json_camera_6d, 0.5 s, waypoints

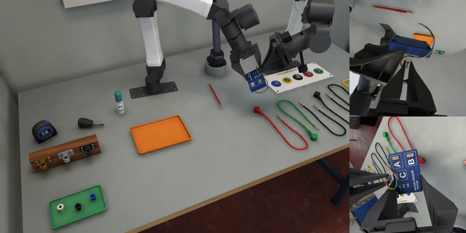R 277 -148 1015, 54 75 39, -83 40 39, 54. L 301 -159 977, -85 36 39, 1 74 -67, 10. Camera 751, -2 -73 -68
{"right": {"position": [0.277, -0.148, 1.015], "rotation": [-0.132, 0.533, -0.836, -0.831, 0.401, 0.387], "gripper": 0.054}, "left": {"position": [0.301, -0.159, 0.977], "rotation": [0.530, 0.568, 0.630, 0.010, 0.738, -0.674], "gripper": 0.010}}

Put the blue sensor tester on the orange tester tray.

{"right": {"position": [0.279, -0.150, 1.021], "rotation": [-0.124, 0.566, -0.815, -0.827, 0.395, 0.400], "gripper": 0.045}, "left": {"position": [0.297, -0.160, 0.988], "rotation": [0.537, 0.544, 0.644, 0.003, 0.763, -0.646], "gripper": 0.001}}
